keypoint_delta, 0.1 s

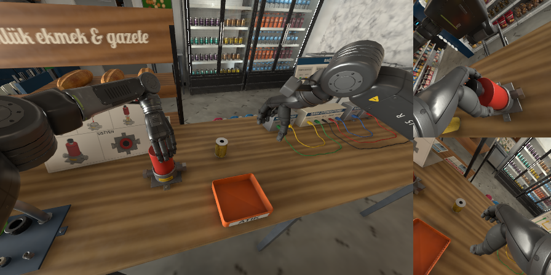R 206 255 355, 0 100 0, -31 0 95, 77, tips 15 1 124, 21 93 125, 4 93 125, -12 94 122, -27 95 107. L -161 358 348, 0 100 0, -45 -1 89, 71, tips 14 -3 124, 21 -89 125, 4 -89 125, -12 -85 122, -28 -85 110. Base. Camera 500, 1 64 77, 100 -2 0

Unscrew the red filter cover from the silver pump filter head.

R499500500500500504502500496i500500500m500500500r500500500l500500501 L499500499479500458519500539t503464496i499520499m500510499r500502500 B500500500
